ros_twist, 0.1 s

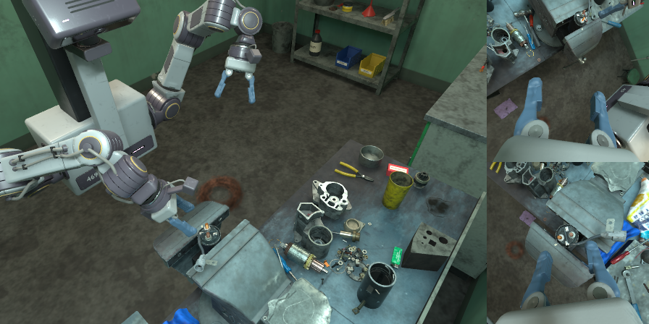R 484 -53 332, 32 42 -85, 80 -61 0, 49. L 364 231 452, 21 -51 -84, -73 -65 21, 72. Base. Camera 869 -298 919, -49 54 -69, 75 67 -1

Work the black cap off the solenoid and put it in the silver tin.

right_twist: {linear: {x: 0.028, y: 0.056, z: -0.111}, angular: {x: 0.00, y: 0.00, z: 0.00}}
right_gripper: {position: 0.049}
left_twist: {linear: {x: 0.000, y: 0.000, z: 0.000}, angular: {x: 0.00, y: 0.00, z: 0.00}}
left_gripper: {position: 0.072}
cmd_vel: {linear: {x: 0.000, y: 0.000}, angular: {z: 0.00}}
